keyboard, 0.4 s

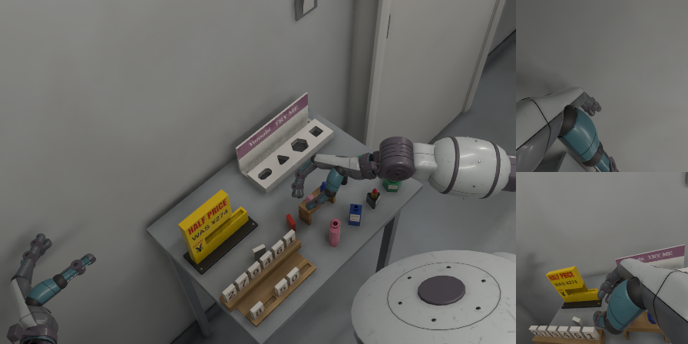R 23 1180 780, -62 64 -45, -61 -3 79, 27, tips 21 34 153, 30 81 154, 5 82 154. L -482 973 536, 46 0 89, 87 -22 -45, 119, tips 21 13 152, 30 -130 154, 6 -130 154. Camera 1346, -7 80 59, 100 8 0

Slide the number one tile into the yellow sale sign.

R> a13 f19 s15 i1 q5 l3
